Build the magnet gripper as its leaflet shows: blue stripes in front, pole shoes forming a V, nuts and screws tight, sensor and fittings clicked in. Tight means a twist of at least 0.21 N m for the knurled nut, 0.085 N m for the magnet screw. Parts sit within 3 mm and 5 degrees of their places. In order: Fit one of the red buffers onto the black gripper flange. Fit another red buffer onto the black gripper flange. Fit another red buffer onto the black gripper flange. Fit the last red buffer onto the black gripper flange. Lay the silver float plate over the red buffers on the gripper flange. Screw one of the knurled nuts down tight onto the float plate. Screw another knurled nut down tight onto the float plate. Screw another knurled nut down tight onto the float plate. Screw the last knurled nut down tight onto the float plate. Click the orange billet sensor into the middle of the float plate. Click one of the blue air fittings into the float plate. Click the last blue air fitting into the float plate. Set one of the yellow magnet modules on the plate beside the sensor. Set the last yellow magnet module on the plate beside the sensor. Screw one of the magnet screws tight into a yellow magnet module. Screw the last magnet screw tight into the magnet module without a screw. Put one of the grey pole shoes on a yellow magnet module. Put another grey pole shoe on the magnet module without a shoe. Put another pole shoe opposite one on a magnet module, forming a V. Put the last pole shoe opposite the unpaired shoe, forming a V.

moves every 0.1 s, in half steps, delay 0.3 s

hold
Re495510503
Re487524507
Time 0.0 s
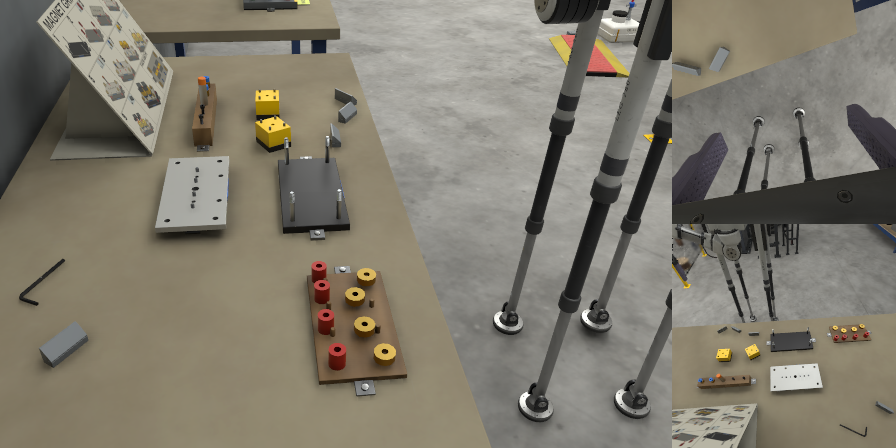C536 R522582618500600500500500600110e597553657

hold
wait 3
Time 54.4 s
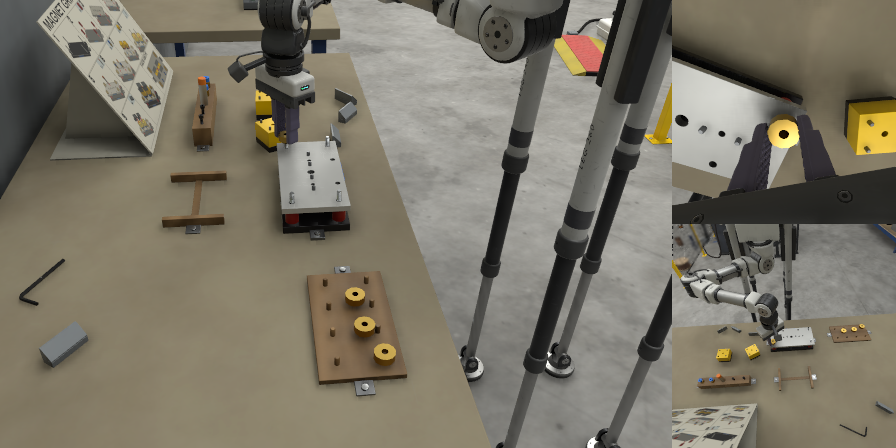C536 R478637506500600500435500576025e515583588

R498506499500546500500
R498506499500592500500
R498506499500618500500e500498500
R500506500500620500500
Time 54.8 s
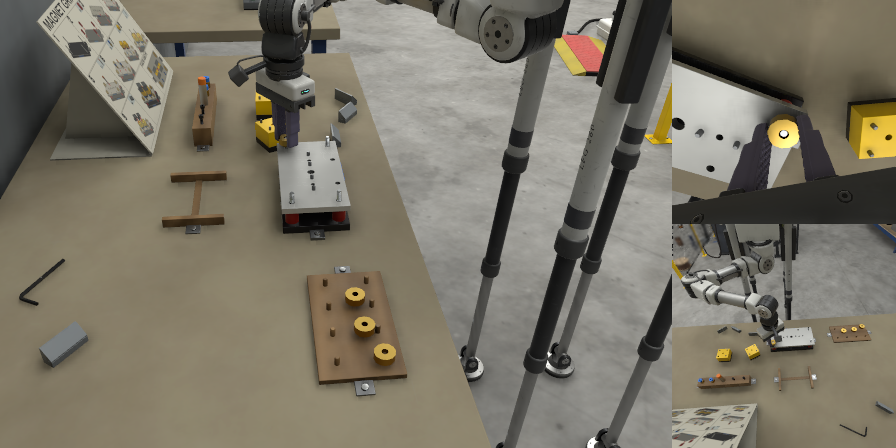C536 R478639506500600500436500577025e514584588

R500506500500620500500
R500504500500620500500
R500504500500620500500
R500504500498620499500
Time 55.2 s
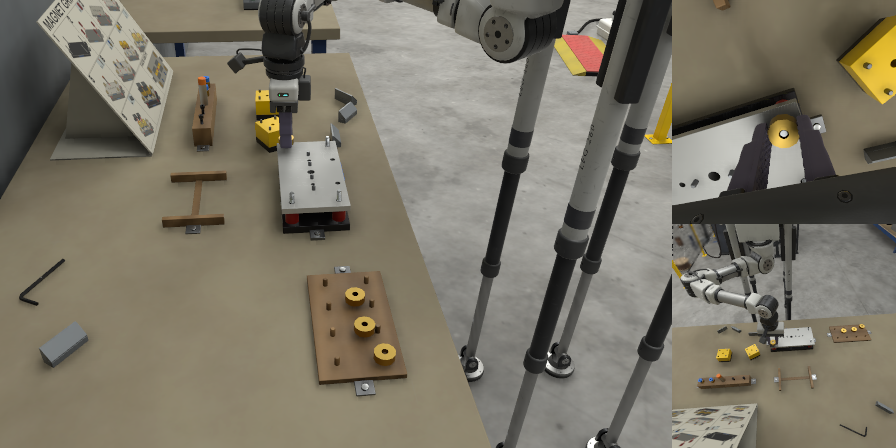C536 R478639506500600500509500600025e515583588

R500504500498620499500
R500504500501622498500
R500504500501622498500
R500504500500620500500
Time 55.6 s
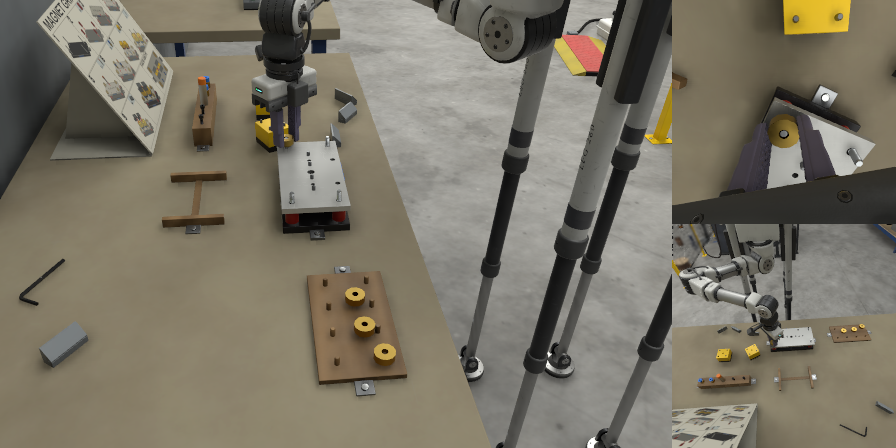C536 R478639506500600500579500561025e515580588

R500504500500620500500e501488498
R500504500500620500500
R500504500500622500500
R500504500500622500500
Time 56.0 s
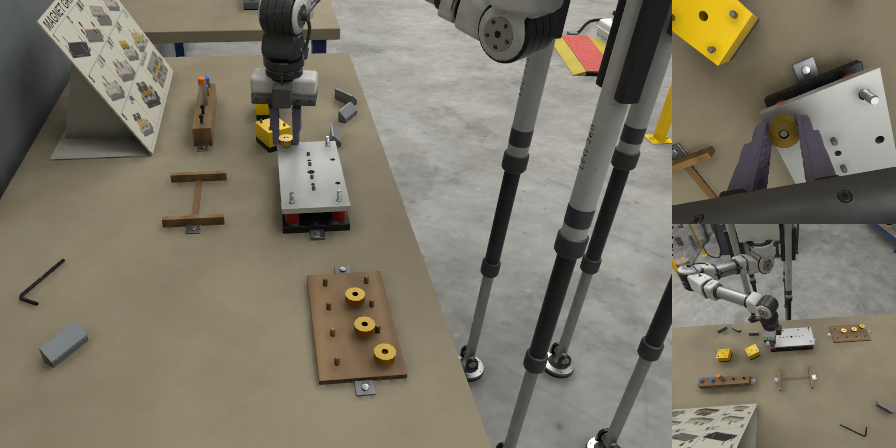C536 R477639506500600500599500484025e515576587

R500504500498620499500
R500504500498620499500
R500504500500620500500
R500504500500622500500
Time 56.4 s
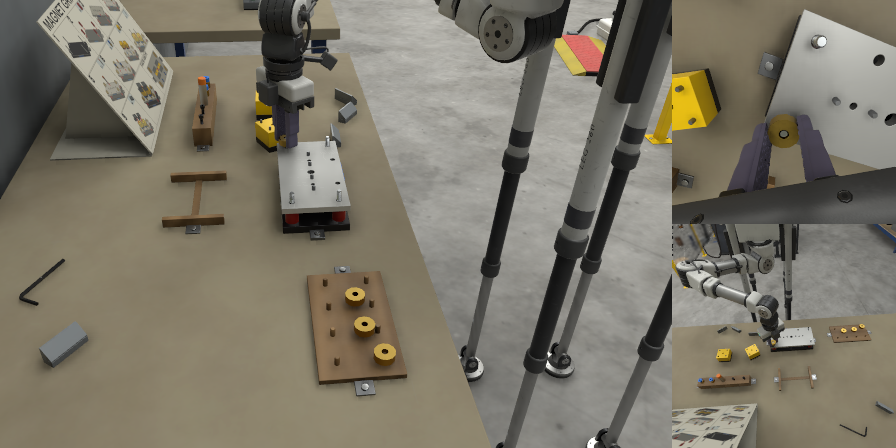C536 R477639506500600500554500416025e516572587

R500504500500620500500
R500504500500620500500e502480494
R500504500498620499500
R500504500498622499500
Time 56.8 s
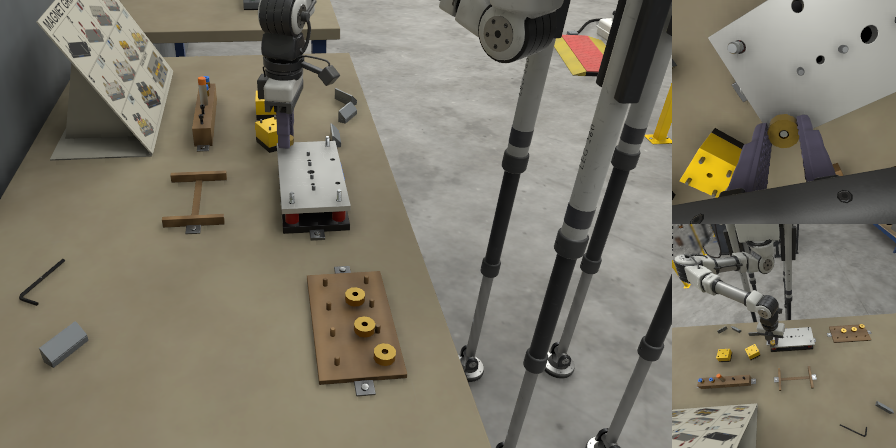C536 R477639506500600500475500403025e517567586

R500504500500622500500e501490496
R500504500500614500510e499508502
R500504500500574500500
R500504500500532500500
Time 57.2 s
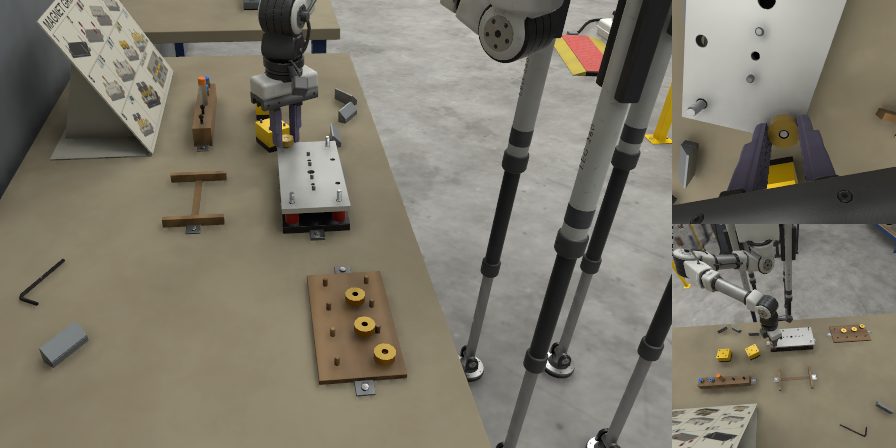C536 R477639506500600500412500453025e517562584

hold
hold
hold
hold
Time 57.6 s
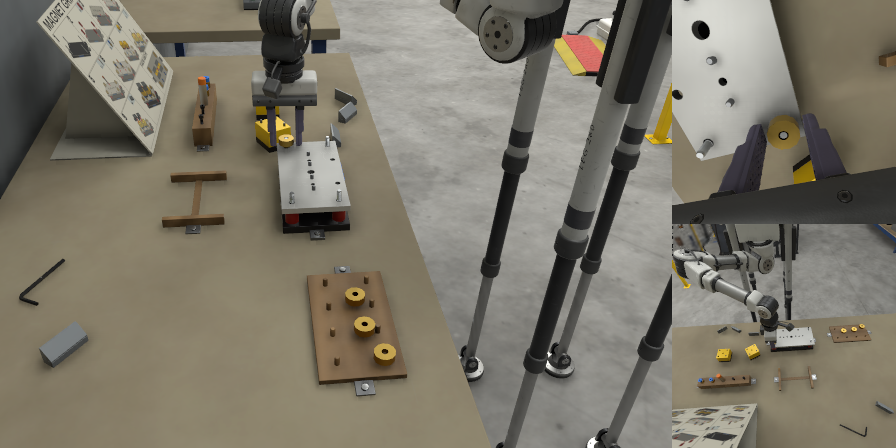C536 R477639506500600500400500494035e517563585

R500500500500456500500
R500500500500412500500
R500500500500388500500
R498500499500388500500
R500498500500388500500e495530506
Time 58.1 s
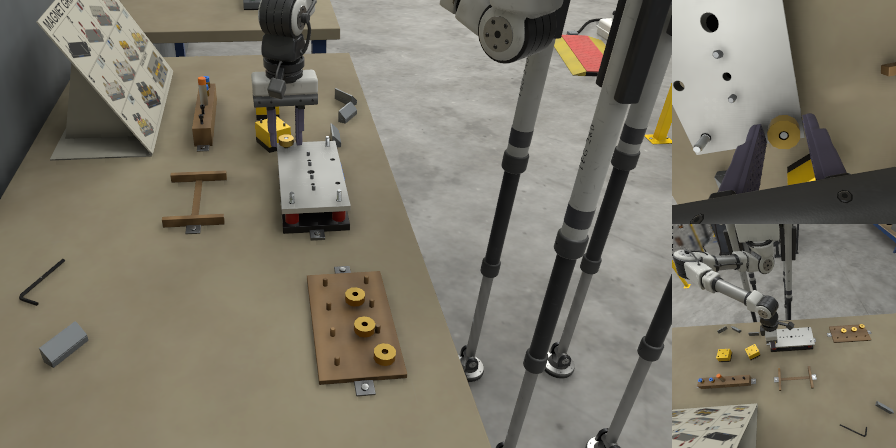C536 R477639506500600500401500485035e517563585

R501500498500386500500
R500500500500386500500
R500500500500386500500
R500500500500388500500
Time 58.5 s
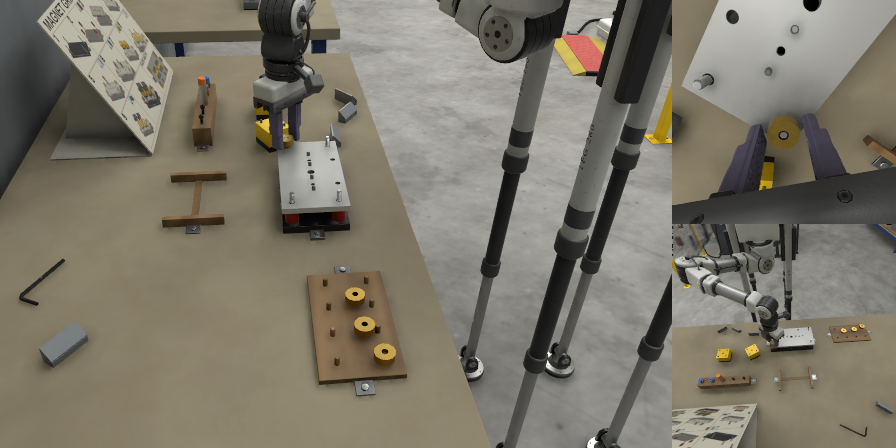C536 R477639506500600500448500415035e516568586

R500500500500388500500
R500500500500386500500
R500500500499386502500
R500500500499386502500
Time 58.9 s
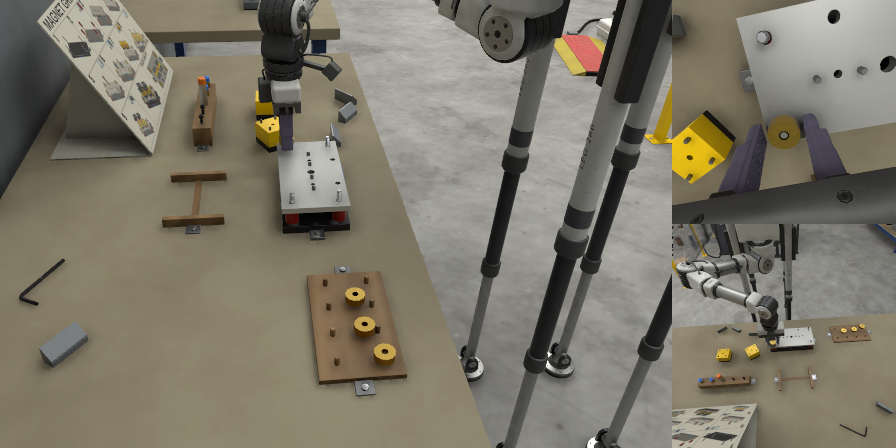C536 R478639506500600500523500403035e516573587

R500500500500388500500
R500500500500386500500
R500500500500386500500e497522500
R500500500500386500500
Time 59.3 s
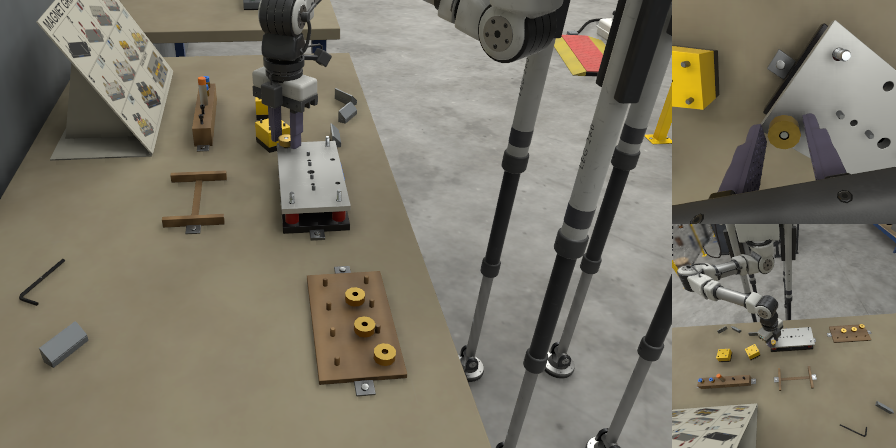C536 R478639506500600500585500448035e515576587

R500500500500388500500
R500500500500388500500
R500500500500386500500
R500500500500386500500
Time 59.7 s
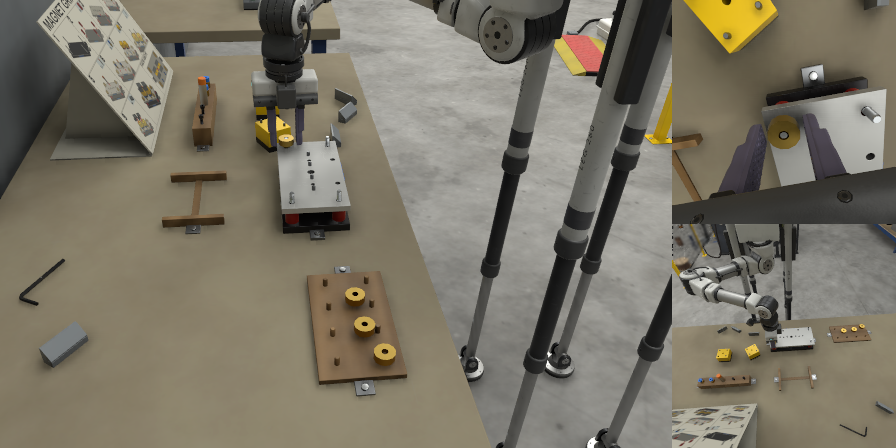C536 R477639506500600500597500524035e515580588

R500500500500386500500
R500500500500388500500
R500500500500394500500
R500500500500430500500
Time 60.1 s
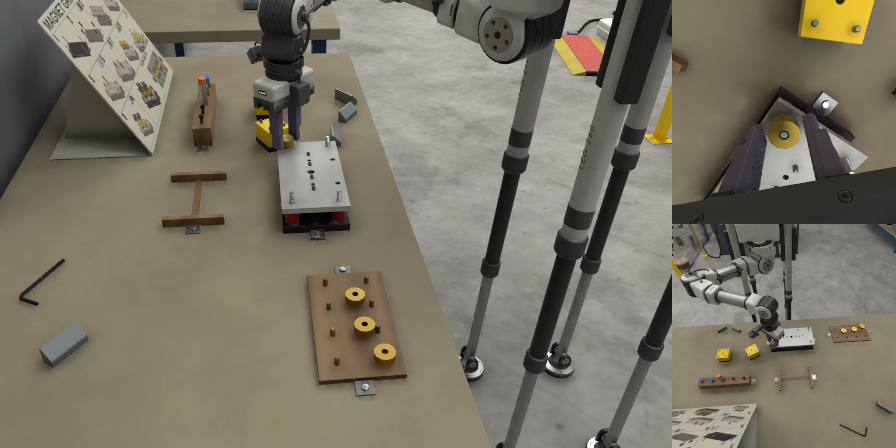C536 R478639506500600500552500585035e515583588

R500500500
hold
R500500500500500500465
hold
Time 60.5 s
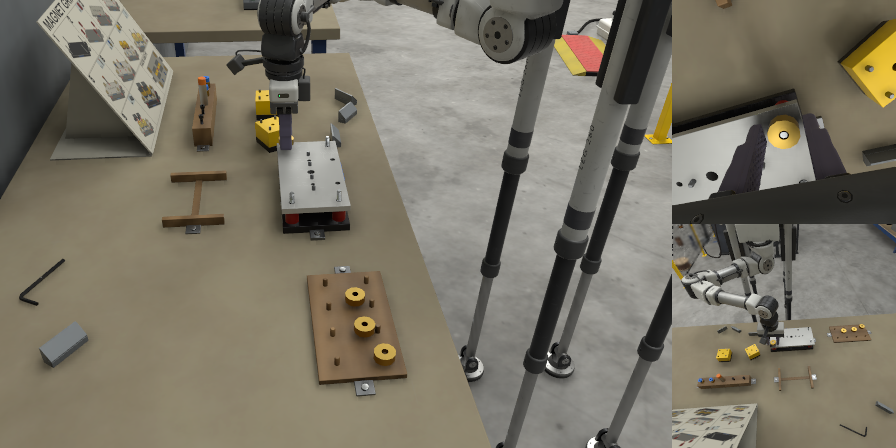C536 R478639506500600500495500600035e514585588

hold
hold
R500500500500508500500
R500500500500544500500
R500500500500584500500
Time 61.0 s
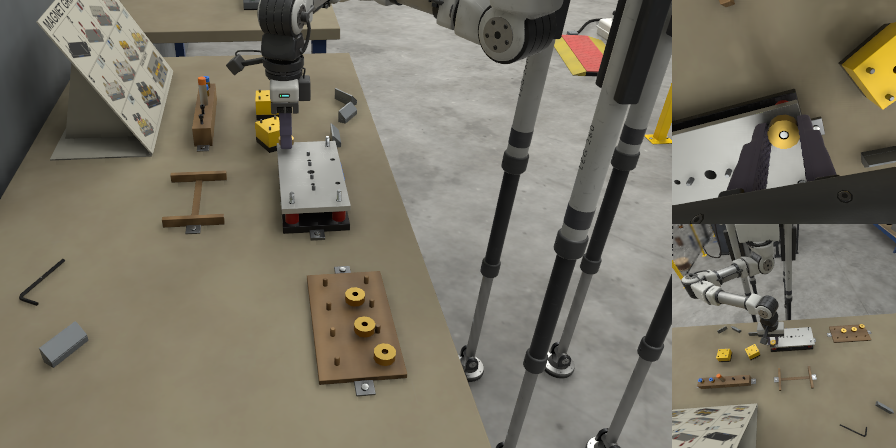C536 R478639506500600500494500600025e514585588

R500500500500610500500e502492501
R500500500500614500500
R500500500500614500500
R500500500500614500500
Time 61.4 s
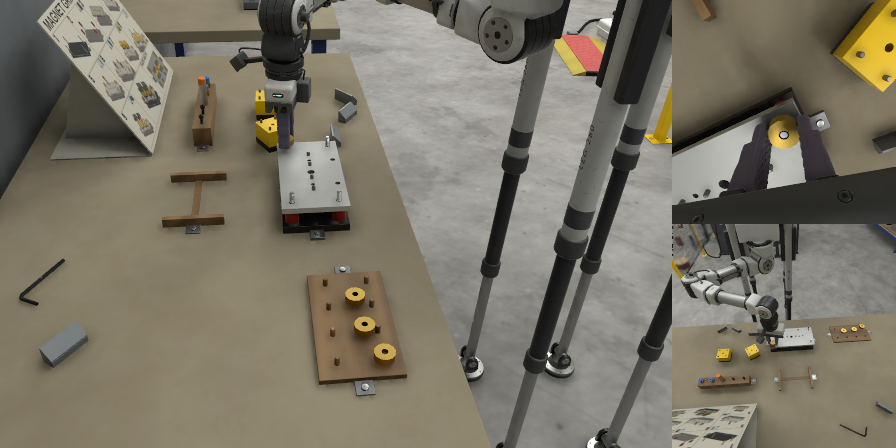C536 R478639506500600500522500598025e514584588

R500500500500614500500
R500500500500614500500e500492497
R500500500500616500500
R500500500500616500500
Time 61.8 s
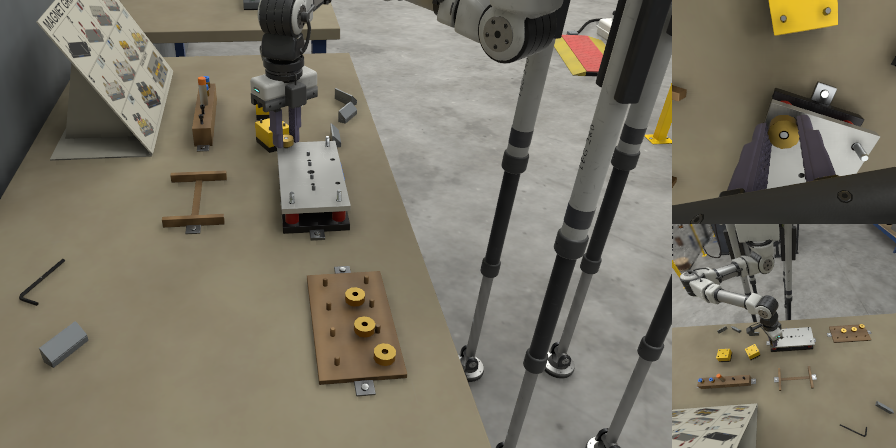C536 R478639506500600500585500553025e515581588

R500500500500614500500
R500500500500614500500
R500500500500614500500
R500500500500614500500
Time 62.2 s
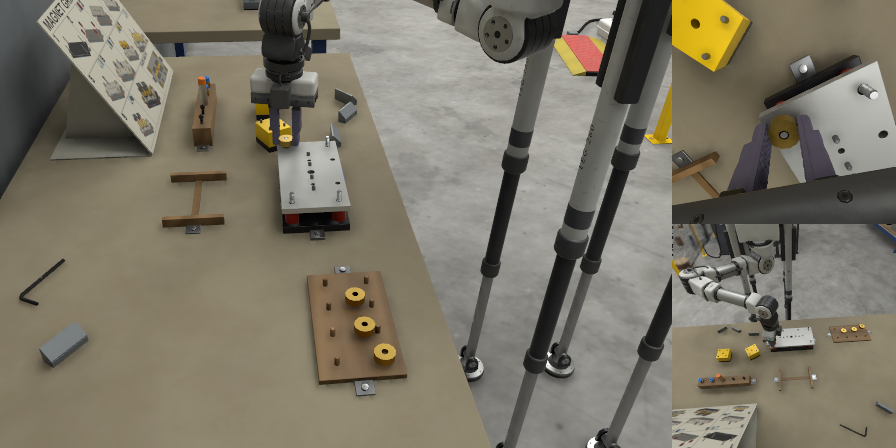C536 R478639506500600500597500476025e515579588

R500500500500614500500
R500500500498616499500e503488500
R500500500498616499500
R500500500498614499500
